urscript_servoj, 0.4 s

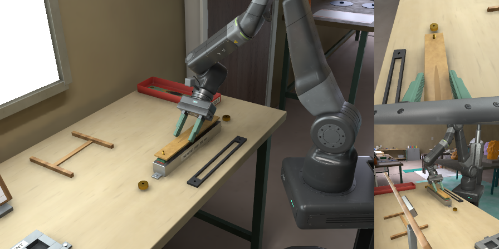R joints 29 33 97 57 61 61, 488 -90 69, 42 61 -67, 83 -56 0, 45. Torso joints 410. Base. Camera 458 975 705, 2 -87 -49, -100 0 -3
servoj([0.5067, 0.5694, 1.6909, 1.0012, 1.0689, 1.0657])
rq_move(151)
set_torso([0.410])
set_base([0.000, 0.000, 0.0000])

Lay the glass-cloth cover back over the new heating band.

servoj([0.5074, 0.5793, 1.6932, 1.0065, 1.0627, 1.0538])
rq_move(174)
